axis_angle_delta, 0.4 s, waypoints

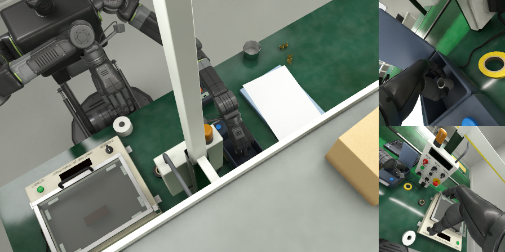R 431 69 401, 0 0 -100, 100 0 0, 96, tips 15 -12 123, 21 106 124, 4 106 125, -13 107 122, -28 104 102. L 674 363 50, 2 14 -99, -98 17 0, 26, tips 15 -25 125, 24 -66 125, 7 -67 125, -10 -41 66, -21 -39 60. Camera 1069 19 1401, -39 16 -91, 52 85 -8

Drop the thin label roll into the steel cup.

right position: 0.0 0.0 0.0; rotation: 0.68 -0.71 0.19 0.1
left position: 0.0 0.0 0.0; gripper: 0.8; thumb: 0.2 -1.7 -0.5; index: -0.2 0.7 -0.2; middle: -0.1 0.8 -0.3; ring: 0.0 0.0 -0.3; little: 0.0 0.0 -0.3
